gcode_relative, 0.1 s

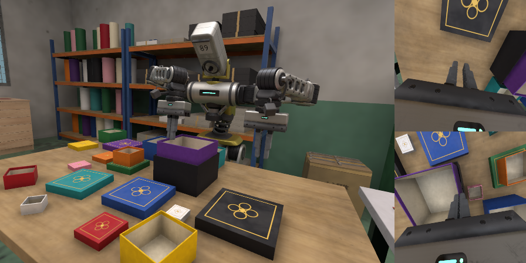R 538 67 948, 15 2 -99, 1 -100 -2, 2. L 510 371 938, 0 0 -100, 0 -100 0, 14. Base. Camera 1082 462 1097, -87 -46 -19, -48 87 5

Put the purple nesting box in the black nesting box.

T1 G91 G1 X0.2 Y-0.2 Z-8.4 A0.0 B0.0 C0.0 S0.1
